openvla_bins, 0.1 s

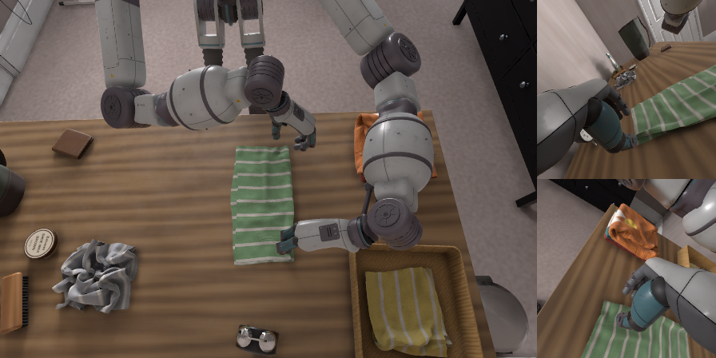R 57 -120 871, -22 36 90, 96 26 13, 44, tips 22 26 153, 30 90 155, 5 91 154. L 78 161 750, -24 42 88, 96 -1 27, 44, tips 21 -25 153, 30 -90 155, 6 -90 154. Base. Camera 1641, -6 -41 -91

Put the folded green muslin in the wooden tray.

120 130 125 128 135 135 94 128 128 128 128 128 128 128 128 128 127 123 127 130 127 117 95 128 128 128 128 128 128 128 128 128 128 128 128
